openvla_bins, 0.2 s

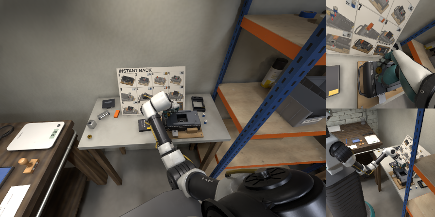R 30 35 798, 0 70 71, 48 -63 61, 26, tips 14 26 124, 24 67 125, 6 67 125, -10 41 64, -21 39 58. Base. Head -26 46. Camera 1537, 0 -70 -72

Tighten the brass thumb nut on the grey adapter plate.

129 128 129 129 70 68 70 128 128 128 128 129 128 128 128 128 128 128 129 128 128 128 128 128 128 128 128
